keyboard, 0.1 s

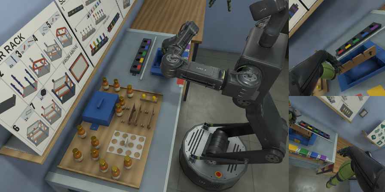R 462 612 1263, 0 100 0, -88 0 48, 96, tips 15 -12 123, 21 106 124, 4 106 125, -13 107 122, -28 104 102. L 142 791 1034, -2 100 1, 97 2 -23, 0, tips 15 -39 124, 24 -52 125, 7 -53 126, -10 -43 56, -22 -42 51. Base. Camera 1778, 0 75 66, 100 0 0

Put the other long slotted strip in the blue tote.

L> d1 f5 w1
